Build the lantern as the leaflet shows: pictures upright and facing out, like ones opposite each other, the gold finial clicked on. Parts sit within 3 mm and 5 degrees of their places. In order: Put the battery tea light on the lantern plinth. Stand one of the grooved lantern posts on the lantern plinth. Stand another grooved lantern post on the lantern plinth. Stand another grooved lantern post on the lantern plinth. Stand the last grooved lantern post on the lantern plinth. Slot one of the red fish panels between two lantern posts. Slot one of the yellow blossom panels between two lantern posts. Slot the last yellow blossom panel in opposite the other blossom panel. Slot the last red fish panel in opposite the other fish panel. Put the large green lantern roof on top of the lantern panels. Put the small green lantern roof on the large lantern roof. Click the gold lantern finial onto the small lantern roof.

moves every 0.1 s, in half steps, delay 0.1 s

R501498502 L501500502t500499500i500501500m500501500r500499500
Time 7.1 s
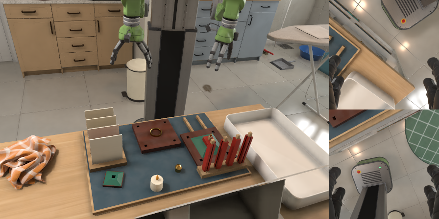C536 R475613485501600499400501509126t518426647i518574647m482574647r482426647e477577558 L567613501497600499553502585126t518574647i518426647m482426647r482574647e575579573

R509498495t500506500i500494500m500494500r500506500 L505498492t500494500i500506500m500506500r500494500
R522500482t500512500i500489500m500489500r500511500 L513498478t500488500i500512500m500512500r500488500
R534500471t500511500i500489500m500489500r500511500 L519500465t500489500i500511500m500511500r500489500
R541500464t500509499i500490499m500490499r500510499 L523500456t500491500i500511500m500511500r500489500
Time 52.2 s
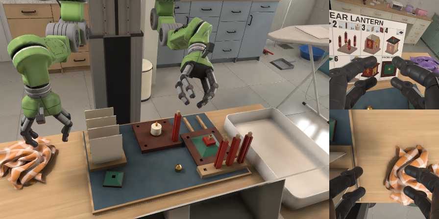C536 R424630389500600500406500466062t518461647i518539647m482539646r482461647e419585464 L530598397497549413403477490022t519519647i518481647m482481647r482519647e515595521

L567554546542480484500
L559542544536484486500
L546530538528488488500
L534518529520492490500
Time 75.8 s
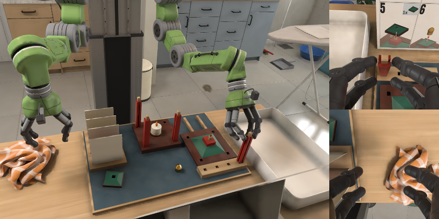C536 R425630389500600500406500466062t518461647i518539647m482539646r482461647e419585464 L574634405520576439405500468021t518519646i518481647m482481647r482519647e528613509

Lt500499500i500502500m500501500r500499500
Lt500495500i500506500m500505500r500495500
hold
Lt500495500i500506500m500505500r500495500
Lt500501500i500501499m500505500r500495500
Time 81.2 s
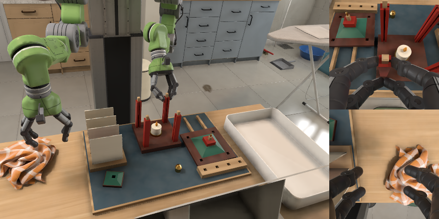C536 R425630389500600500406500466062t518461647i518539647m482539646r482461647e419585464 L510634454520576438405500469012t518514646i518487646m482495645r482505645e511620560

hold
Lt500488495i500519492m500517491r500483491
Lt500497499i500505498m500504498r500496498
Lt500501500i500499500m500499500r500501500
Lt500501500i500499500m500499500r500501500
Lt500502500i500499500m500499500r500501500
L501500502t500502500i500498500m500498500r500502500
Lt500503500i500497500m500497500r500503500
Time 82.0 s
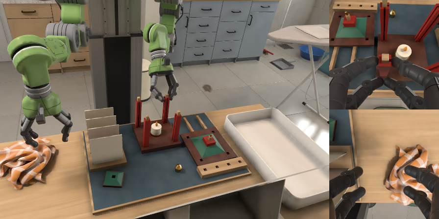C536 R425630389500600500406500466062t518461647i518539647m482539646r482461647e419585464 L510634454520576438405500469018t518518646i518484646m482492646r482508646e511620560

hold
Lt500501500i500499500m500492500r500508500
Lt500499500m500492501r500508501
L499492503m500493501r500507501
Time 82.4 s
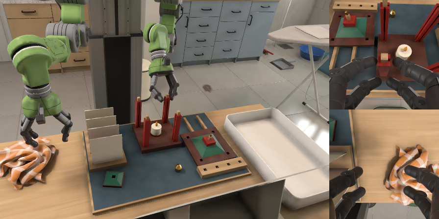C536 R425630389500600500406500466062t518461647i518539647m482539646r482461647e419585464 L510634454520576438405500469021t518519646i518482646m482486646r482514646e511620560

L499472503
L503452501
L511438498m500499500r500501500
L524434493i500499500m500499500r500501500
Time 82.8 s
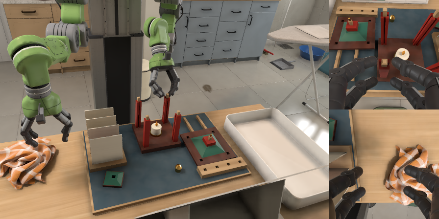C536 R425630389500600500406500466062t518461647i518539647m482539646r482461647e419585464 L510625453520576438405500469021t518518646i518482646m482482646r482518646e510618557

L545438485
L567448479
L586462472
L597474468
